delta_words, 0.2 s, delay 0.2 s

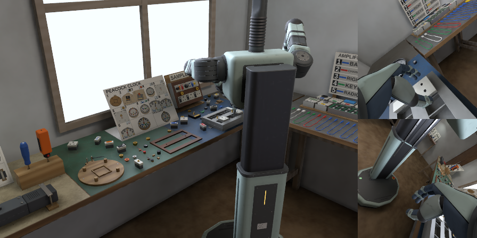R 474 686 1639, 0 100 0, -77 0 -64, 25, tips 12 20 105, 20 58 106, 6 58 106, -8 34 56. L 352 730 1809, 19 96 -20, -74 1 -67, 55, tips 13 -5 105, 20 -73 105, 5 -73 106, -8 -34 55. Base. Camera 800, -1 40 92, 100 2 0

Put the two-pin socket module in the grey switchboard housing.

R right 0 open 1t500500500i500500500m500501500r500500500 L left 2 up 7 tipaway 10 tipleft 10 close 1t500499500i500500500m500501500r500500500 B500500500
